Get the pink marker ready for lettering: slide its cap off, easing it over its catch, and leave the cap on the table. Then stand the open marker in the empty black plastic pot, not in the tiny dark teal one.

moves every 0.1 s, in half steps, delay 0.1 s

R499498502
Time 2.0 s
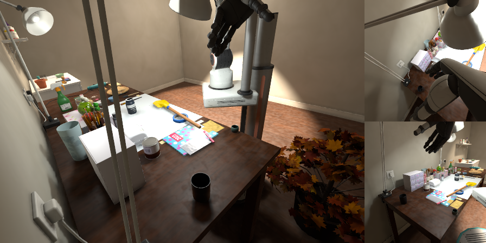C529 R538506387490559420416538539136t521485675i530648677m506649678r482650673l460647646e557462529

R499504502
R499516502e500516500
R498530504e500534500
R498544504e500544500
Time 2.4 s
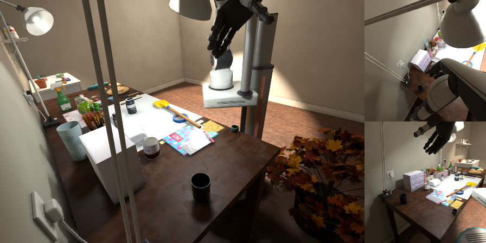C529 R538510387490560420416538539136t521484675i530648677m506649678r482650673l460647646e557465529

R499552502e500544500
R499548502e500542500
R498542504e500542500
R498538504e500542500
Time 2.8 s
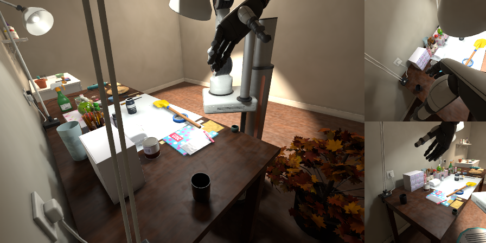C529 R538520387490559420416538539136t521484675i530648677m506649678r482650673l460647646e557472529

R499538502e501542498
R499540502e501542498
R499538502e501542498
R499528502e501542498
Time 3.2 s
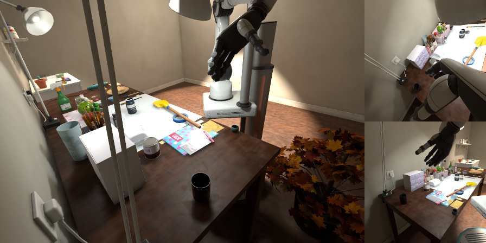C529 R538529387490559420416538539136t521484675i530648677m506649678r482650673l460647646e557481529

Re500526500
hold
hold
hold
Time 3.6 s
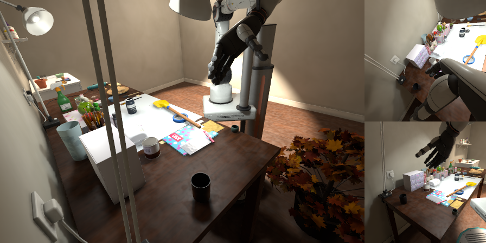C529 R538531387490559420416538539136t521484675i530648677m506649678r482650673l460647646e557487529

hold
R499508508504492502500t500502501i500498501m500498500r500498500l500499501
R498518514506482505500t500507501i500493501m500492500r500492500l500495503
R496524518510476507500t500511501i500488501m500488500r500488500l500492504
R495528520512472508500t500513501i500491500m500488500r500488500
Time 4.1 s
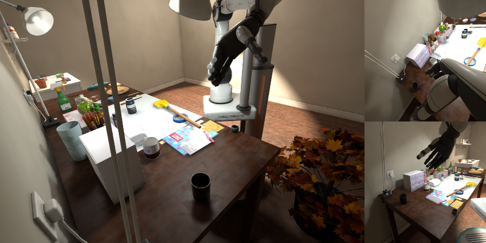C529 R538533388494561421413535534136t521487676i530644678m506647678r482647673l460645647e557487532

R495532522514468508500t500513500m500488500r500488500l501493503
R496534523513468510500t500512500i500494499m500488500r500488500
R496534523513468510500t500511500i500490500m500488500r500488500l500496502
R498534523513468510500t500512500i500490500m500488500r500488500l500493503
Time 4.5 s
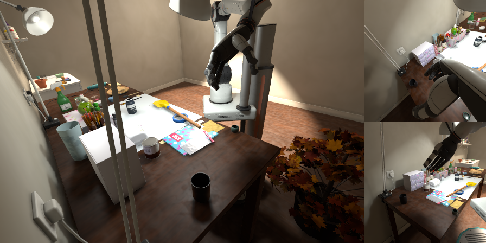C529 R538540392507568427405527516107t522504677i530634678m506630678r482631673l461636651e556487539

R497536525513466510500t500511500i500490500m500488500r500488500l500488504
R498536523513468510500t500510500i500490500m500488500r500488500l500484503
R498536523513468510500t500509500i500490500m500488500r500488500l500484501
R498536523512468512500t500509500i500489500m500488500r500488500l500489500
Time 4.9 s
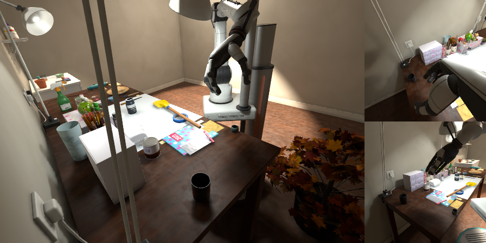C529 R538549397518576437402518494079t522517677i530620678m506615678r482615673l461623655e556488546

R498536523510468511500t500509500i500489500m500488500r500488500l500490500
R498538523510468511500t500509500i500488500m500495500r500495500l500489500
R501538522510468511500t500503500i500494500m500499500r500497500l500492500
R501538522509468513500t500507499i500495499m500497499r500499500l500495500
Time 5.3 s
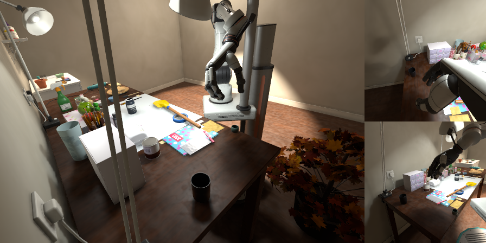C529 R539558402525583450405511471054t521528677i530606678m506601678r482601673l461608655e557489550

R499538522509468513500t499500500i500497500m500497500r500498500l500499500
R497538521509468513500t500504500i500496500l500499500
R495536520509468513500t501510498i500493499m500498499
R496536518509466513500t500502500i500498500m499500500
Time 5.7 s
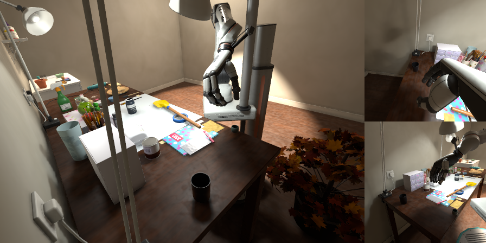C529 R539568407528589465416505446046t521532677i530600678m506599678r482600673l461603655e559489552

R494534517511466514500m500501500
R493532516511466514500m500501501
R493530515510468511500i500501500
R492532512509468513500
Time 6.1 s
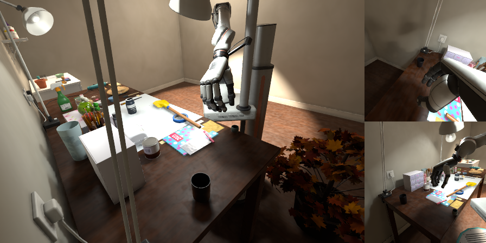C529 R538575411526594477429502429043t521534676i530598678m506599678r482600673l461603655e560489550

R489530510509466513500
R489528510510466511500
R487524509508466510500
R485524509508466510500
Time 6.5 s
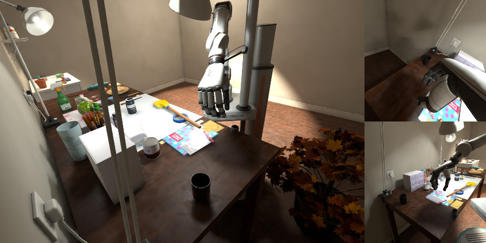C529 R535583414520598492452503412044t521534677i530599678m506599678r482600673l461603655e560488544

R483524508508466510500
R484522506507466510500
R482520505507466510500
R480520504507466508500
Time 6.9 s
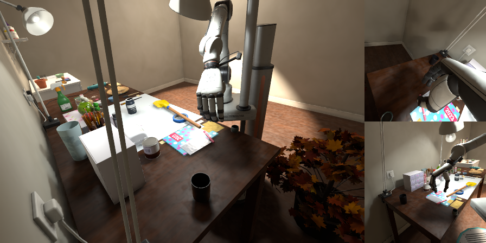C529 R531588415513599503476506403044t521534677i530599678m506599678r482600673l461603655e559487537

R480522506506464507500
R480522506506464507500
R478520505506464507500
R478522505504464506500
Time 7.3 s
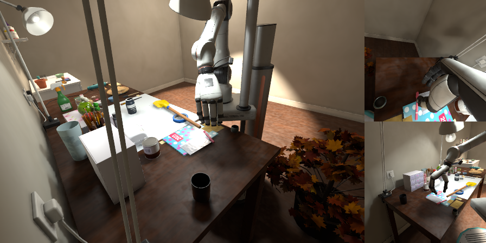C529 R526593416505599510502510401044t521534677i530599678m506599678r482600673l461603655e555487529

R478520505503464503500
R477520507503466503500
R480520506503470503500
R484522506501474503500
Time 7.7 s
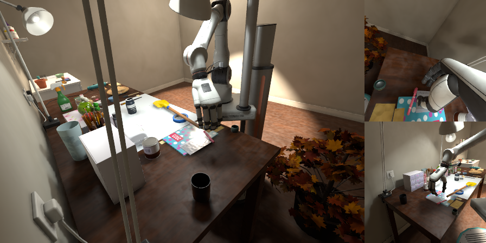C529 R521598417498599513527513405044t521534677i530599678m506599678r482600673l461603655e551488522

R489526506501482503500
R491528505502490501500
R497520503500494500500
hold
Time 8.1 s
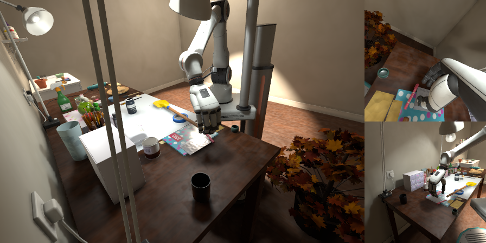C529 R519603418496599514539515409044t521534677i530599678m506599678r482600673l461603655e549489517

hold
hold
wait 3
R501496503
hold
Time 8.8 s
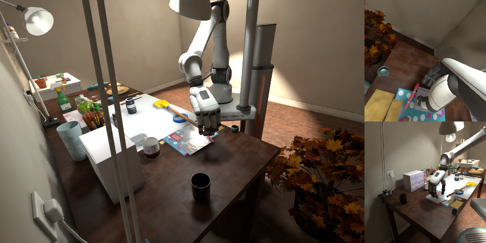C529 R519604418495599514539514409044t521534677i530599678m506599678r482600673l461603655e549488518

hold
R499500502
hold
R501500503t500503500i500497500m500497500r500497500l500497500
R501508507i500498500m500499500r500495500l500495500
R503516512498502499500t501514498i500493499m500496499
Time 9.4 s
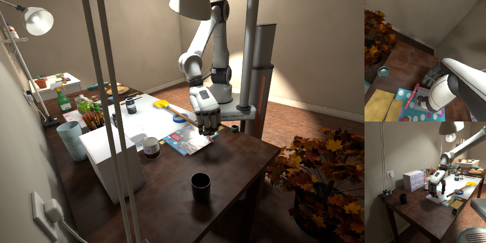C529 R519604418495599514539514409041t521535677i530597678m506598678r482598673l461602655e549488518

R506524516498504499500t500503500i500497500m500497500
R508528517496504500500t501508498i500495499m500497499
R508532517t499496501i500501500m500499500
R505530513497502501500i500501500
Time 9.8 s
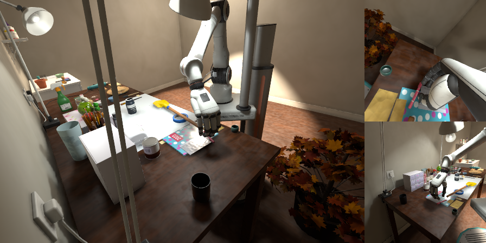C529 R520610421496599512537512408029t522543675i530592677m506594677r482595673l461598655e549488519

R503526508
R500524504
R499518502t500499500
R499512502
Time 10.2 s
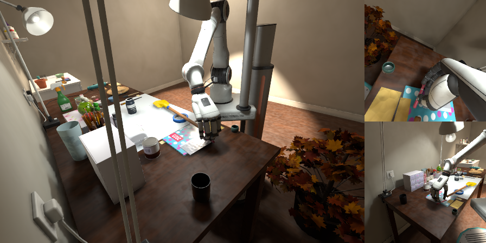C529 R521615422496599511537512408033t521539677i530594678m506595677r482595673l461598655e548488517

R499508502
R499510502
R499512502
R500512504500498500500i500501501
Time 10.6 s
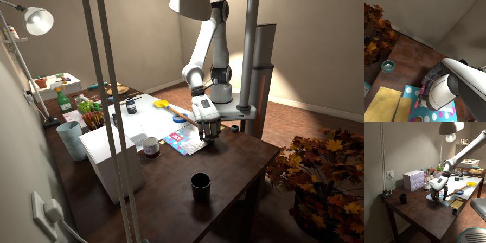C529 R521616422496599511536512408034t521538676i530593677m506595677r482595673l461598655e548489516

R504512506498488499500t500501500
R507512508498474499500i500502501
R509512509501466498500t500502500i501502501
R510512511501462498500i501502501
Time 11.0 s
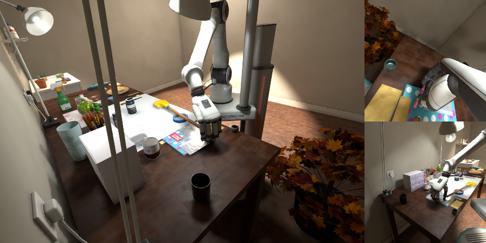C529 R521616422494599511545512411034t523538676i529593678m505595677r482595673l461598655e547489515

R509512513499462497500t499501501
R509512513499462497500i500502500m501500501
R509512513499462497500t499499501
R508512512499468497500t498498501
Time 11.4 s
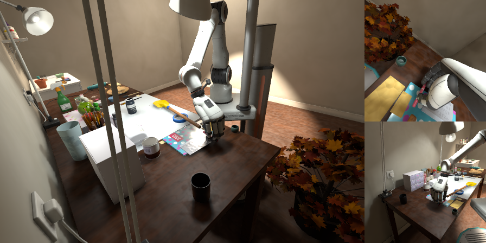C529 R523616423491599509567513427032t523541676i531595679m505595678r482595673l461598655e545490512

R504512511500480496500t496497501i499500500
hold
Rt495496500
R500514504i499499499m501499500
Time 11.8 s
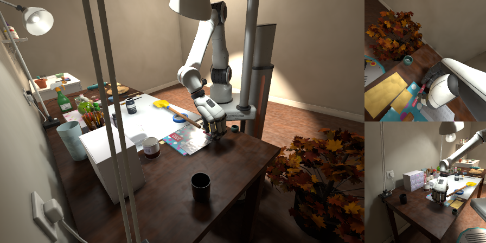C529 R524616424490599509577513438032t524541677i531596679m505595678r482595673l461598655e544491510

Rt494495500
R499510506498502499500
R499506506498506499500t494496501i498499500
R500508504t494495501
R500510504500502500500
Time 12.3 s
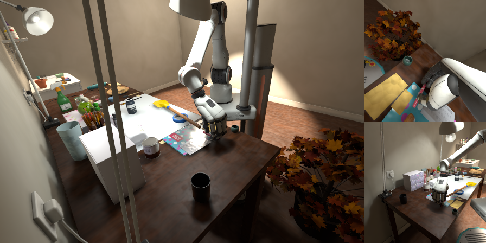C529 R524617425491599509575513435033t521540676i530595678m505594678r482595673l461598655e544490510

R498518504502500501500i498499500
R498524504502498501500t496495501
R498532504503498503500m502501501
R498538504503498503500m502502501
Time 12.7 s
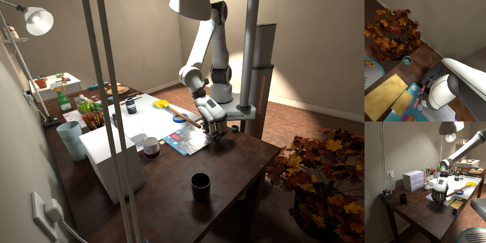C529 R525617424489599510574515434033t521538676i530593678m505592677r482595673l461598655e545490510

R497540507
R496540509t496495501i498505500m502508503r500503500l500502500
R497540507t496492501i498508500m502512503r500505500l500505500
R500540504i498509500m502514504
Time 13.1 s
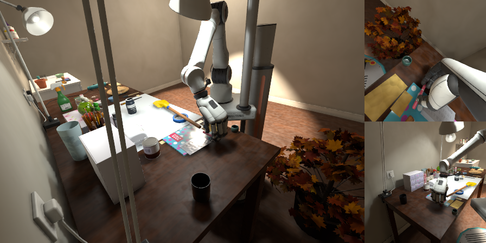C529 R525617424487598512574518435033t521537677i530592678m506591676r482595673l461598655e545490509

R501540503t496491500i497510500m502515504
R500538504t496492501i497508500m502516505
R500538504t496492501i497509501m501518506
Rm501520506
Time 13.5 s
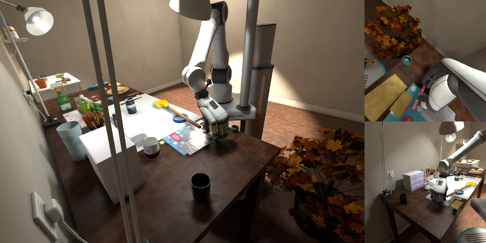C529 R525617423486598512574519435038t522534676i530596677m506591674r482600673l461603655e545491509

Ri497510502m501522507
Rm501524507
Rt496488501i497514502m502529507r500504500l500503500
R503532503t496481501i496522501m502534507r500509500l500509500
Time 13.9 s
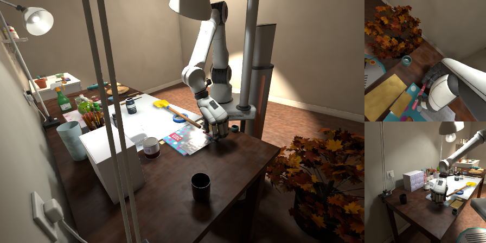C529 R525617423486598512574518435038t522535676i530597677m506592674r482600673l461603655e545491509

R506526501t496472500i496530500m502538506r500514500l500514500
R511522496t497472499i495533499m502549503r500513500l500513500
R512518497t499478499i495525498m503545502
R509512500t501489499m503531498
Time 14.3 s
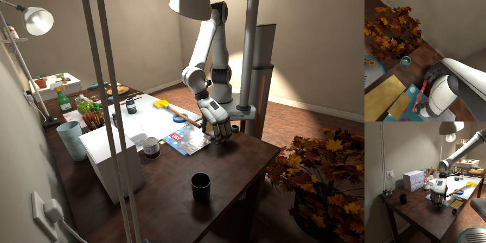C529 R527618422488599511574516435101t518505676i526629677m507625678r482616673l460619655e545491508

R507510499t503507501i498502500m501523500
R508510497t503514501i501487502m500517501
R508510497t503514501i502483502m500508502
R507510499i503486501m499504502
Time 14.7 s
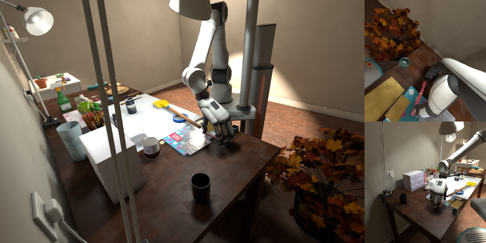C529 R528618421489599509574514435094t521513677i526622678m508635677r482616673l460619655e545491508

R507508499t501504500i503493500m499501502
R508508497m498502502
R507508499t500503500m498499502
R504504500m498497502
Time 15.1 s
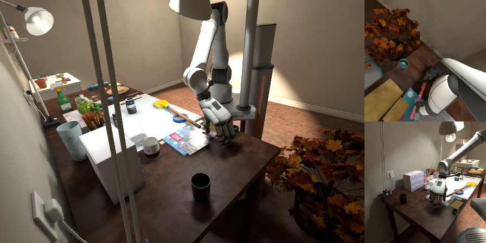C529 R529618420489599510575515435084t521517677i529616678m507629678r482616673l460619655e545491508

R501498503t500501500m499495501
R501494503506500505500t500499500m499494501
R502490501509500509500t500499500m499492500
R503486497509500509500m500493499
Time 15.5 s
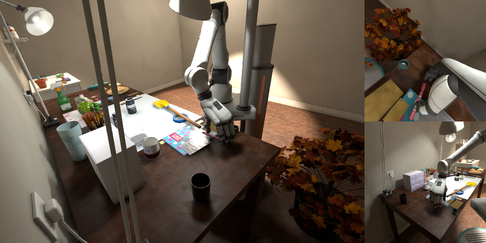C529 R530616420486598513574519436080t521517677i529616678m505622680r482616673l460619655e546491508

R503486497508500510500m500495498
R503488497507500510500m501497498
R503488497506500507500
hold
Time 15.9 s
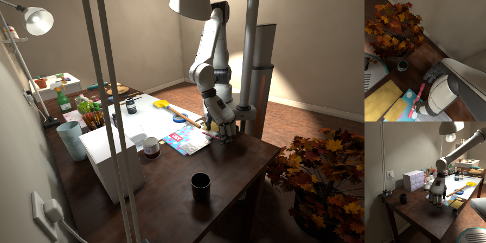C529 R530614419480596519573527437077t521517677i529616678m506616678r482616673l460619655e547491507

hold
hold
R499498502
R498498504t500503500i500497500m500498500r500497500l501499500
R497498507498500499500t500508500i500492500m500492500r500492500l501493500
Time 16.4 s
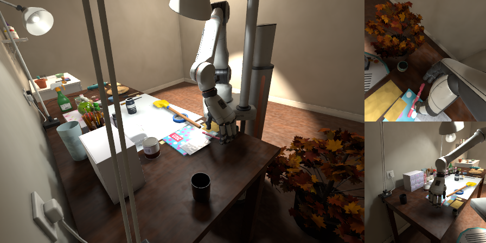C529 R530613419480596519573528437077t521517677i529616678m506616678r482616673l460619655e547491507

R494498508497498497500t500512500i500488500m500488500r500488500l500489500
R493496510497498497500t500511500i500488500m500488500r500488500l500490500
R492498512497498497500t500510500i500488500m500488500r500488500l500490500
R492498512497498497500t500509500i500489500m500489500r500488500l500490500
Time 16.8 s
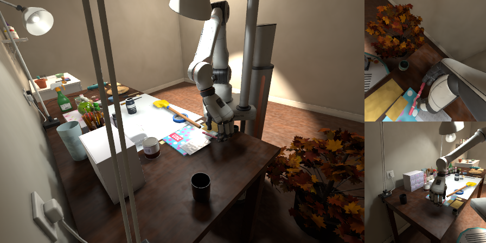C529 R529613421481597517574525437053t522529677i529603678m506604678r482603673l461608655e547491509

R491498511497498497500t500509500i500496500m500490500r500495500l500489500
R491496509497498497500t500508500i500495500m500495500r500495500l500496500
R493496510499498497500t500503500m500497500l500496500
R492498512499498497500t500499500i501500500m499500500
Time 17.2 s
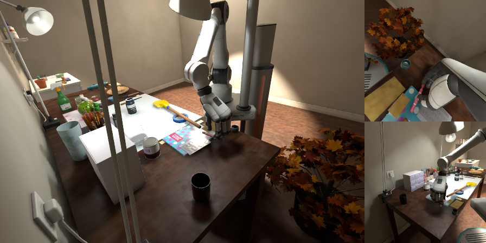C529 R527612423484598515576522438032t522539677i529593678m506593678r482594673l461598655e547490510

R492500512497500497500t500505499i500497500m500498500
R491502509497500497500t500502500i500499500m500499500
R491502509497500497500t500505499i500497500
R491504509497500497500t500499500i500501500m500501500
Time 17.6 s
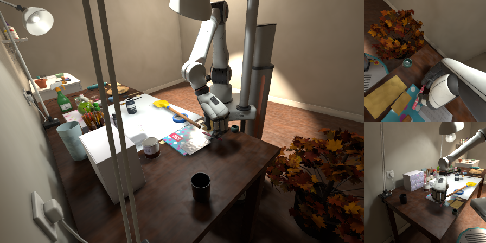C529 R525613425486598513576519438028t522542676i530592678m506592678r482593673l461596656e546490511

R494506508497500497500i500501500
R498510505i500501500
R498512504
R498510504498500499500
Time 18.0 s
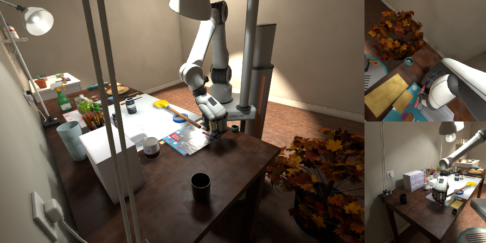C529 R525615425488599511577517438030t522541676i530592678m506592678r482593673l461596656e545490511

R498508504
R498510504
R498514504t500502500i500499500
R498516504t500506499i500497499m500500501
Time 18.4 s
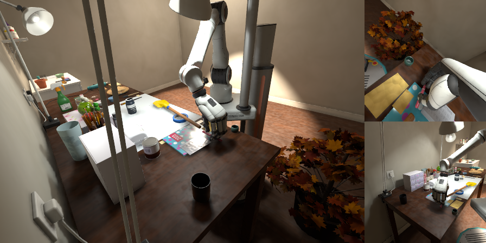C529 R525616425488599510577515438029t522541676i530592678m506591676r482593673l461596656e545490511

R498518505t500509498i500495499m500500501
R498518505
hold
Rt500493502i500504501m500502502
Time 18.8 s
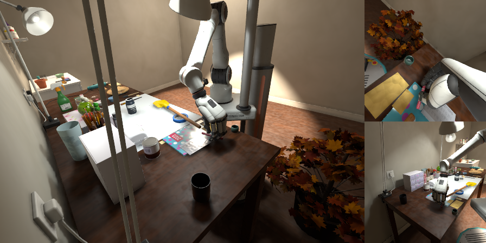C529 R524617425488599510577515438019t521549674i530588677m506591677r482593673l461596656e545490510

Rt500490503i500505501
Rt500488503i500506501m500502501
Rt500488503
Rt500487503i500501500
